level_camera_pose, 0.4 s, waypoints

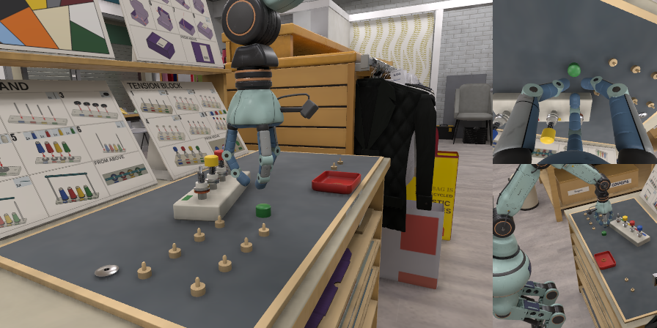R 12 144 551, 0 100 -1, -68 -1 -74, 22, tips 0 -18 147, 17 10 146, -16 9 147. Base. Camera 221, -1 21 98, 100 4 0
R503536388500600499432499426022t500500500i500500500m500500500 B500500500

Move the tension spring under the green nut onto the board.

R484525391499600500433499426017t500500499i498499500
